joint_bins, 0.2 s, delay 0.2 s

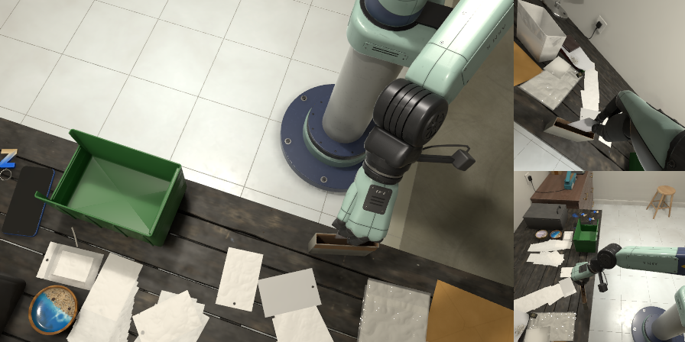R joints -127 38 -52 89 -126 -32 137, -7 637 184, 9 4 -99, -10 99 3, 0, tips 15 40 125, 17 52 126, 6 43 68, -10 41 60, -22 40 55. Camera 122 855 902, 8 -34 -94, -95 -32 3

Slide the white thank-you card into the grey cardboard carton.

133 131 137 132 137 137 119 0 128 128 128 128 128 128 128 128 128 128 128 128 128 128 128
